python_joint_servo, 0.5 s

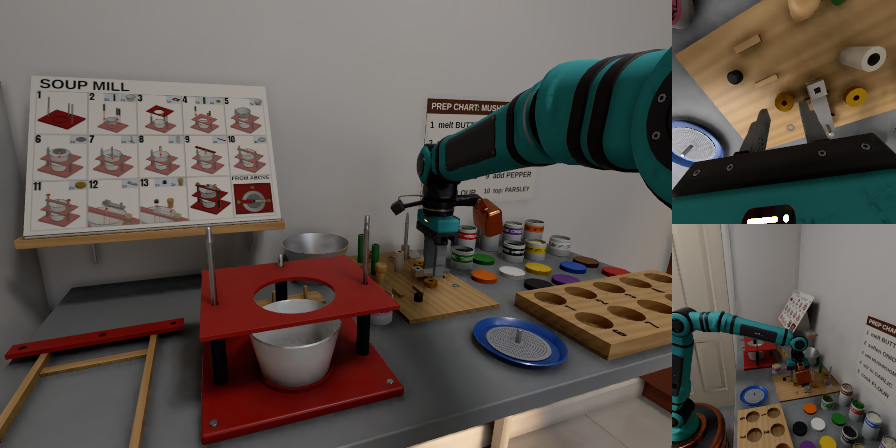R joints 7 10 93 0 77 85, 754 -82 58, -1 0 -100, 100 -3 -1, 41. Base. Camera 65 265 353, 95 -18 -26, -18 -98 1
arm.servo_j([0.117, 0.182, 1.620, -0.005, 1.343, 1.486])
arm.gripper.move(0.041)
base.move(0.000, 0.000, 0.000)

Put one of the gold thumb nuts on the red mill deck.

arm.servo_j([0.116, 0.188, 1.648, 0.004, 1.306, 1.485])
